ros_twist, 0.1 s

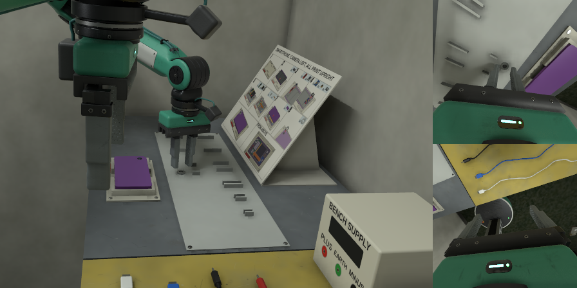R 437 -245 263, 0 0 -100, 0 -100 0, 110. L 537 293 30, 0 0 -100, -89 -46 0, 26. Base. Camera 496 -703 451, 11 93 -35, 99 -8 10

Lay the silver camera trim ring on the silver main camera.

right_twist: {linear: {x: 0.000, y: 0.000, z: 0.000}, angular: {x: 0.00, y: 0.00, z: 0.00}}
right_gripper: {position: 0.110}
left_twist: {linear: {x: 0.000, y: -0.001, z: -0.032}, angular: {x: 0.00, y: 0.00, z: 0.00}}
left_gripper: {position: 0.026}
cmd_vel: {linear: {x: 0.000, y: 0.000}, angular: {z: 0.00}}
